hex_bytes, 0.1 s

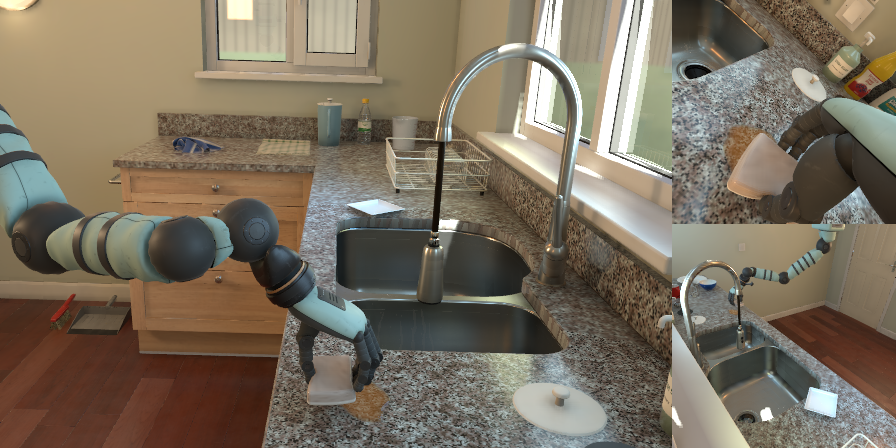R 13 424 697, 0 100 1, 99 0 11, 46, tips 15 14 125, 23 75 125, 5 75 126, -13 71 122, -33 69 110. Base. Camera 1394, 1 30 96, 100 -3 0

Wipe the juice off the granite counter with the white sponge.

7EC80B874800800800AF5800800800800800800800800800800800800800800800800800800
